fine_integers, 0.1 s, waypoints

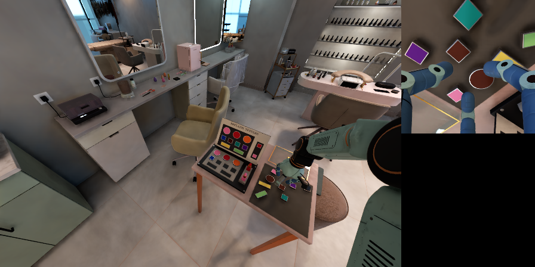R 485 -49 63, 2 1 -100, 10 99 1, 42, tips 0 -29 147, 26 15 147, -25 14 146. Base. Camera 51 235 689, 69 22 -69, 31 -95 0
48478,-4857,6279,1637,31142,116,4200,0,-2877,14681,2553,1461,14688,-2508,1419,14608,0,0,0

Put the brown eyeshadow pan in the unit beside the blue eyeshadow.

48210,-6626,4679,1756,31369,15,4139,0,-2868,14636,2453,1397,14590,-2521,1417,14602,-4,-5,1
